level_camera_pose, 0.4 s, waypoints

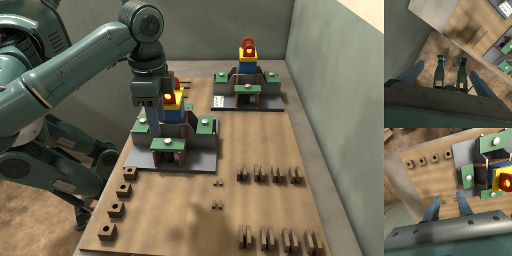R -93 334 471, 0 100 -1, 11 1 99, 40. L -248 222 1025, 0 100 0, 27 0 -96, 110. Base. Camera 549, -3 60 80, 100 5 0
R477584368500600499511501599040 L438556506500600500527500404110 B500500500

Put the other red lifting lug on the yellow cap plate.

done
